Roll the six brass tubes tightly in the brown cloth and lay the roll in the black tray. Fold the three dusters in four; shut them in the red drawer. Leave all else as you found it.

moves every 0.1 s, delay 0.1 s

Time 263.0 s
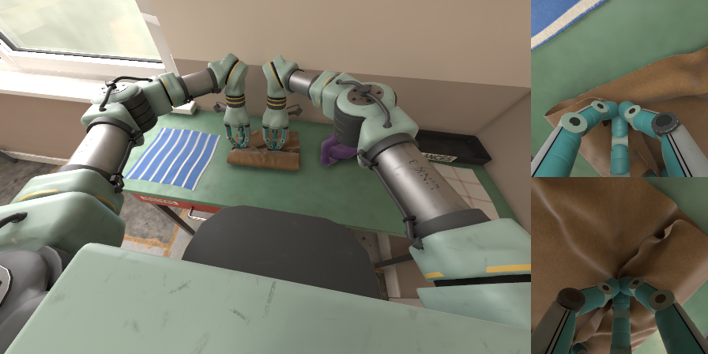C555 R510615366499598479496479402000t500492648i507503649m498504648e547546319 L478615369499598480504520598000t500507648i507495648m492496648e427554332 E510556

hold
hold
hold
hold
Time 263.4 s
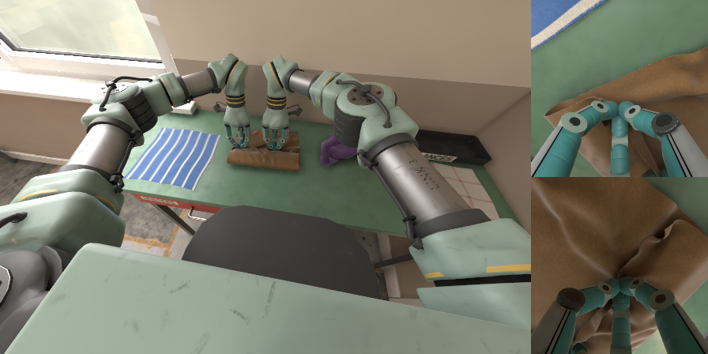C555 R510615366499598479496479402000t500492648i507503649m498504648e547546319 L478615369499598480504520598000t500507648i507495648m492496648e427554332 E510556

hold
hold
hold
hold
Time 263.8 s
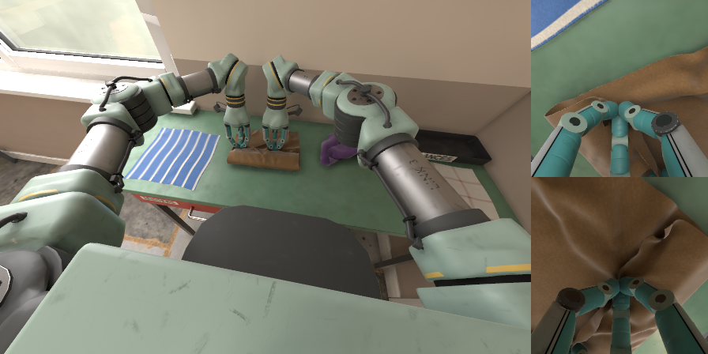C555 R510615366499598479496479402000t500492648i507503649m498504648e547546319 L478615369499598480504520598000t500507648i507495648m492496648e427554332 E510556

hold
hold
hold
hold
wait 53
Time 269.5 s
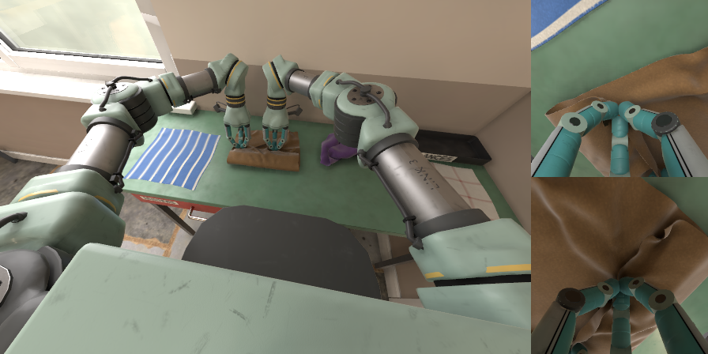C555 R510615366499598479496479402000t500492648i507503649m498504648e547546319 L478615369499598480504520598000t500507648i507495648m492496648e427554332 E510556

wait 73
R501500497 L501499498
R501500496 L501500497
R501501495 L501500496
R501501494 L500500495
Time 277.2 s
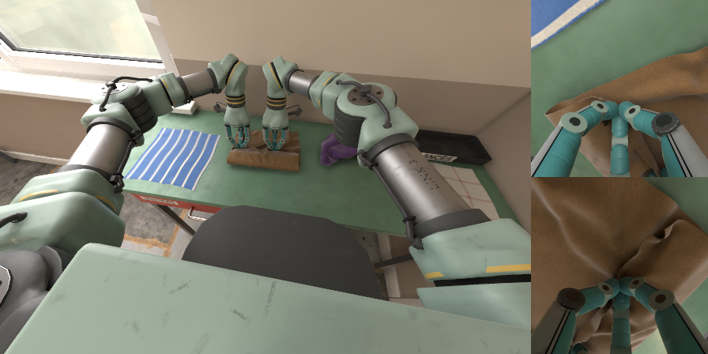C555 R510616366499598479496479402000t500492648i507503649m498504648e547546319 L478616369499598480504520598000t500507648i507495648m492496648e427554332 E510556

R501500493 L500500495
R501500492 L500500494
R501499492 L500499494
R501499492 L500499494
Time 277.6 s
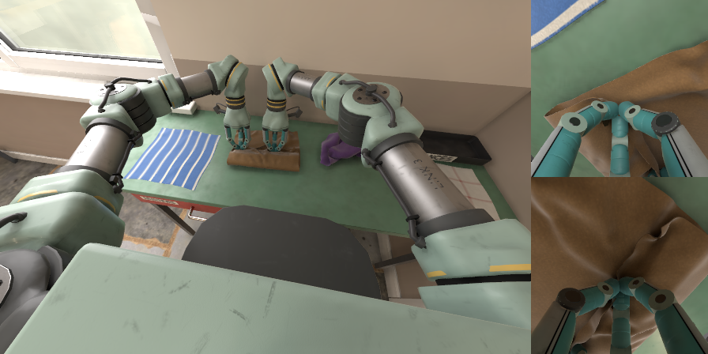C555 R510616365499598479496479402000t500492648i507503649m498504648e549546319 L478616367499598480504520598000t500507648i507495648m492496648e426554332 E510556

R501499492 L500499494
R500499492 L500499494499500500500
R500499493
L501499496
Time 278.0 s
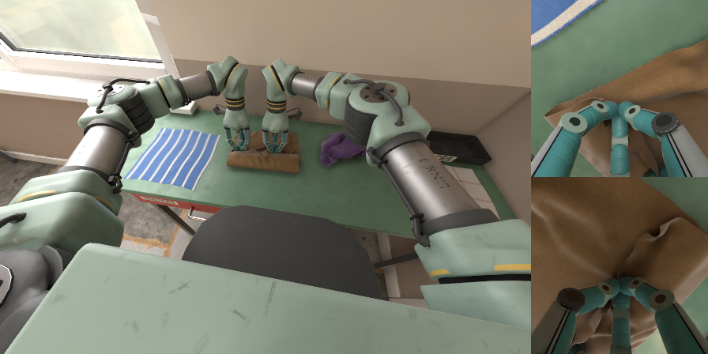C555 R510616363500598479496479402000t500492648i507503649m498504648e552546319 L478616366500598479504521598000t500507648i507495648m492496648e425554332 E510556

R501499496 L501499497
hold
hold
hold
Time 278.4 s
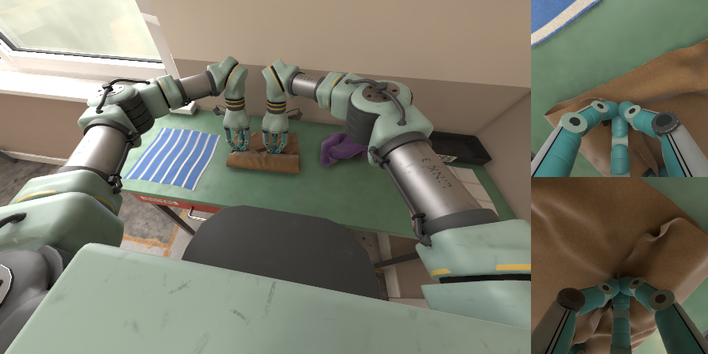C555 R510616362499598479496479402000t500492648i507503649m498504648e553545319 L478616365500598479504521598000t500507648i507495648m492496648e425555332 E510556

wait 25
R501498497 L501499499502500500500t500468476i462523463m536520465
R501498497502500500500 L501498500503500500500t500482486i476515478m523513479
R501498497504500500500 L501498501505500500500t500510496i504499495m497497495
R501497497506500500500 L501498501505500500500t500524499i523488499m479487499e499506499
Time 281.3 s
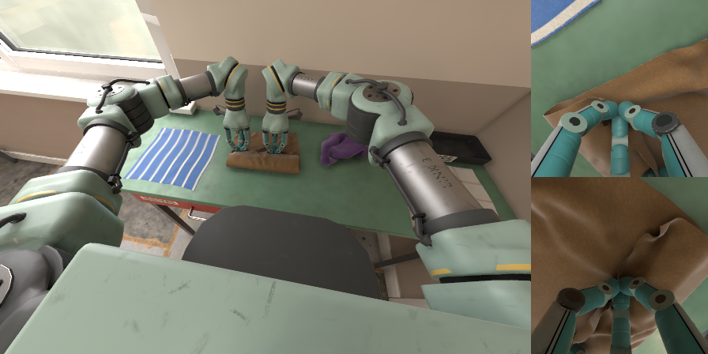C555 R510616362500598479496479402000t500492648i507503649m497504648e553545319 L478616365500598480504520598001t500508648i507495648m491496648e425555332 E510556

R501497497507500500500 L501498502506500500500t500525499i526485499m475484500
R501497497507500500500 L501498501505500500500t500523501i524486502m477486502
R501497497507500500500 L501499501505500500500t500510500i511494500m490494501
R501497497507500500500 L501498501505500500500i503499501
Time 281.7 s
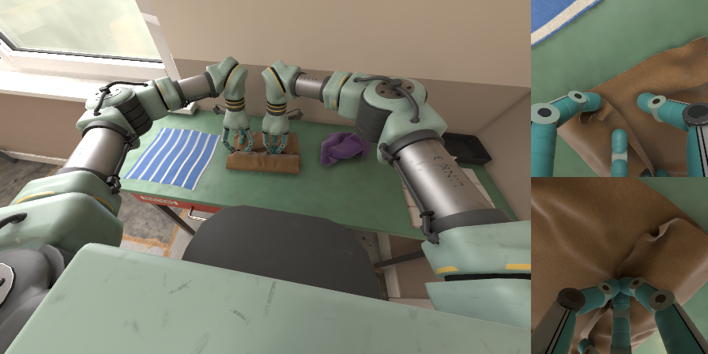C555 R510616362500599486496486401000t500493648i507503649m497504648e558544319 L479616367500599486504514599050t500532646i529483646m471484646e424556331 E510556

R501497497507500500500 L501499502505500500500m499499501
R500497497507500500500 L501498503505500500500t500496499i496502499m504502499
R500497498507500500500 L501499504505500500500t500491498i490506497m510506497
R500497497507500500500 L501499506505500500500t500490498i487507496m513508496
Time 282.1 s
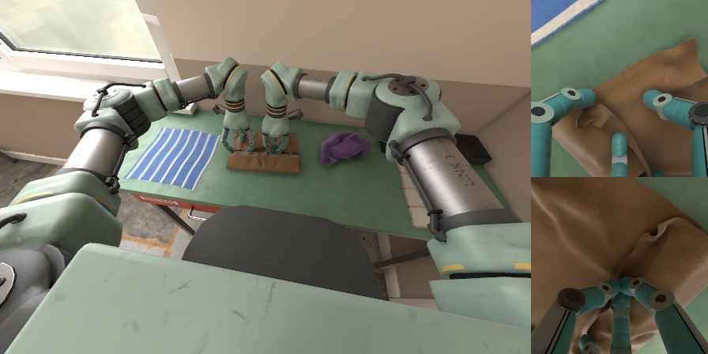C555 R510615362500600494496494400000t500493648i507503649m498504648e562543319 L479616368500600491504509599056t500536646i532482647m469482647e423556331 E510556

R500497498507500500500 L501499507505500500500t500494499i492504498m508504498
R501497497507500500500 L502499507505500499500t500507502i507496502m493495502
R501498498507500500500 L502498506505500499500
R501498497507500499500 L502499506505500500500
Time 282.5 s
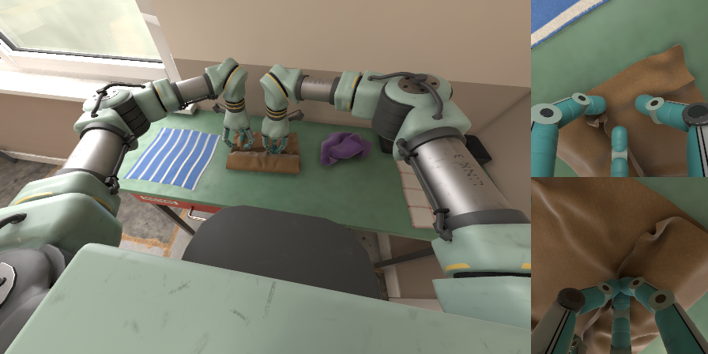C555 R510615362500600501496501400000t500493648i507503649m498504648e566542319 L479616370500600496504504600037t500528645i522487644m478487644e422556330 E510556

R501498498507500499500 L501498507506500500500
R501497497507500499500 L502498507505500500500
R501497498507500500500 L503497508505500500500
R500497497507500500500 L504495510505500500500
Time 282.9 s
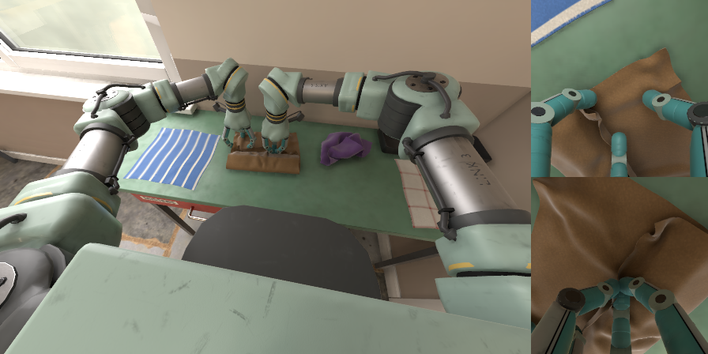C555 R510615362501600509496509400000t500493648i507503649m498504648e568541319 L479616373500600501504499600055t500536647i531482646m469482646e422557330 E510556

R500497498507500500500 L506492515506500500500
R501498497507500500500 L507490519506500500500
R501498498506500500500 L511489521506499499500
R501498498505500500500 L514490522506499499500
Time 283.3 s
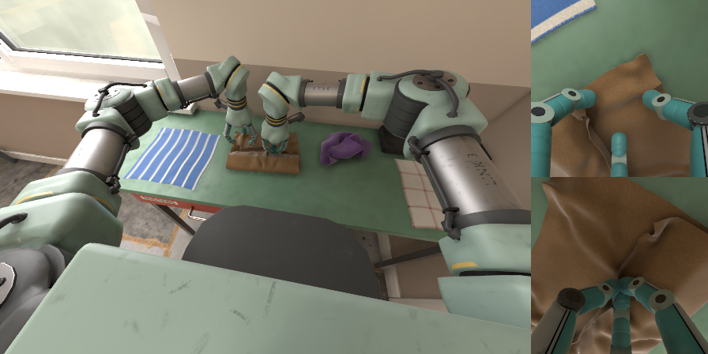C555 R510614361501599516496516401000t500493647i507503649m498504648e570540319 L480614377500600507504493600055t500536647i531482646m469482646e424556331 E510556

L518491521506498500500
L519492520506497500500
L520493519506497500500
L521494519505497500500
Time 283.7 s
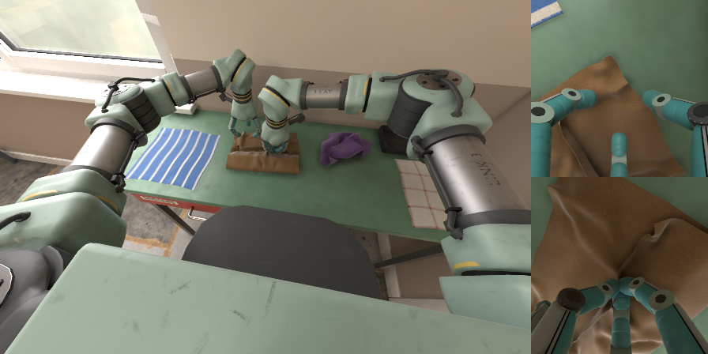C555 R510614361501598520496520402000t500493647i507503649m498504648e571540318 L485612385500599513502487599055t500536647i531482646m469482646e429554333 E510556

L521497518505498500500
L521501516
L518504513
L515506509
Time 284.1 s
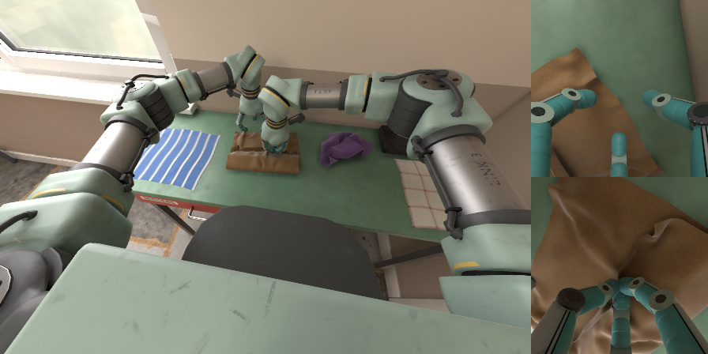C555 R510614361501598520496520402000t500493647i507503649m498504648e571540318 L491611391500598518499482598055t500536647i531482646m469482646e437554335 E510556

hold
L505502501
hold
hold
